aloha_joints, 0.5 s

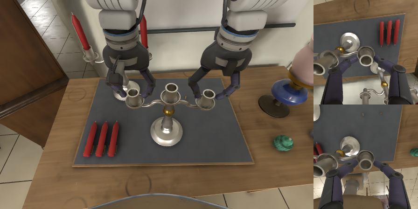R joints 146 10 -127 112 -47 40 -75, 345 -142 233, 0 1 -100, -10 -100 -1, 38, tips 0 -28 146, 0 27 147. L joints 132 0 -107 94 -69 38 92, 353 57 232, 0 0 -100, 6 100 0, 39, tips 0 28 146, 0 -27 146. Torso joints 450. Base. Head -1 54. Camera 99 -1 529, 59 -1 -81, -1 -100 0
[2.300, -0.003, -1.873, 1.649, -1.207, 0.661, 1.608, 0.31, 0.000, 0.028, 0.146, 0.000, -0.027, 0.146, 2.552, 0.183, -2.222, 1.955, -0.813, 0.703, -1.302, 0.30, 0.000, -0.028, 0.146, 0.000, 0.027, 0.147, 0.450, 0.000, 0.000, 0.000, -0.012, 0.937]

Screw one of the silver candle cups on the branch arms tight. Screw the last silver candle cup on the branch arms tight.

[2.296, 0.002, -1.871, 1.659, -1.206, 0.654, 1.614, 0.27, 0.000, 0.022, 0.146, 0.000, -0.021, 0.146, 2.546, 0.182, -2.225, 1.953, -0.812, 0.699, -1.305, 0.27, 0.000, -0.022, 0.146, 0.000, 0.021, 0.147, 0.450, 0.000, 0.000, 0.000, -0.012, 0.937]
